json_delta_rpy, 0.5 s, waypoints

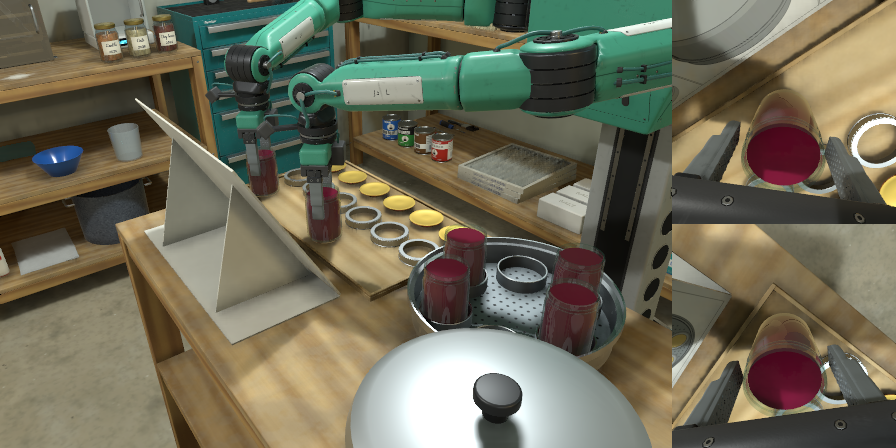R 664 -411 860, -1 0 -100, -68 -74 0, 79. L 664 -166 860, 1 1 -100, -67 -74 -1, 79. Base. Camera 1136 624 1326, -47 -74 -49, -83 56 -5

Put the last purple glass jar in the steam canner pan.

{"right": {"position": {"x": -0.1, "y": 0.0, "z": 0.9}, "rotation": {"roll": 0.0, "pitch": -0.3, "yaw": 0.0}, "grip": 0.51}, "left": {"position": {"x": -0.2, "y": 0.1, "z": 0.9}, "rotation": {"roll": 0.2, "pitch": 0.6, "yaw": -0.3}, "grip": 0.51}, "base": {"forward": 0.1, "left": 0.0, "turn_left": 0.0}}
